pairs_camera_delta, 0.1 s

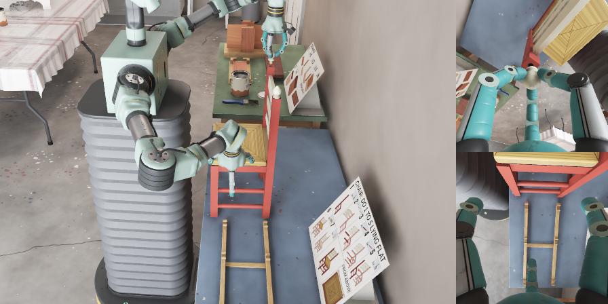R 12 67 1557, 0 49 87, 88 42 -24, 142, tips 0 -82 146, 71 41 146, -70 41 147. L 169 -379 1746, -3 83 56, -37 51 -78, 20, tips 0 17 145, 15 -9 145, -17 -10 145. Base. Camera 1244, 2 -83 -56

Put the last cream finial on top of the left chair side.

R: position x=-1 y=-1 z=+1 rotation rx=-0.1 ry=+0.0 rz=+0.0 thumb thumb_x=+0 thumb_y=+0 thumb_z=+0 index index_x=+0 index_y=+0 index_z=+0 middle middle_x=+0 middle_y=+0 middle_z=+0 | L: position x=+0 y=+1 z=+2 rotation rx=-0.3 ry=+0.1 rz=-0.1 grip=-15 thumb thumb_x=+0 thumb_y=-27 thumb_z=-16 index index_x=-33 index_y=+17 index_z=-26 middle middle_x=+32 middle_y=+21 middle_z=-26 | base forward=+0 left=+0 turn_left=+0.0
